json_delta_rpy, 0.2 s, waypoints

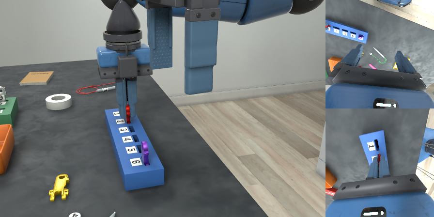R 499 -333 53, 0 0 -100, -99 12 0, 7. L 505 -77 201, 0 0 -100, 0 100 0, 94. Camera 664 277 310, -34 -86 -38, -93 37 -1

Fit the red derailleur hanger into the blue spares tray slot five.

{"right": {"position": {"x": 0.2, "y": 0.2, "z": 0.1}, "rotation": {"roll": 0.0, "pitch": -0.1, "yaw": 0.0}, "grip": 0.00}}
